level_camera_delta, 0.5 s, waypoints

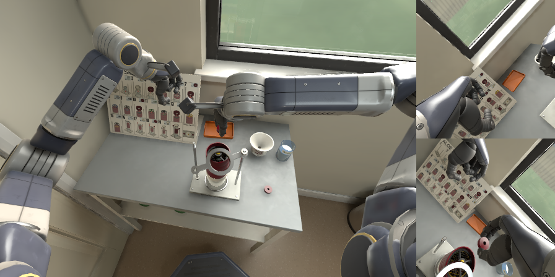R 38 409 364, 0 100 1, -8 -1 100, 23, tips 15 27 124, 23 64 125, 6 65 126, -10 42 56, -22 41 51. L -115 380 462, 0 100 0, -42 0 -91, 17, tips 17 -24 106, 17 -70 107, 6 -43 74, -10 -40 66, -21 -39 59. Base. Head -5 52. Camera 683, 0 79 62, 100 0 0

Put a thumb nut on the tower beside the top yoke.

R419502464499499500485t501511497i499493498m500493498r501499500l500500500 L499500500499500500501t499500500i499499500m500500499r500499499l499500499 B500500500 E502500
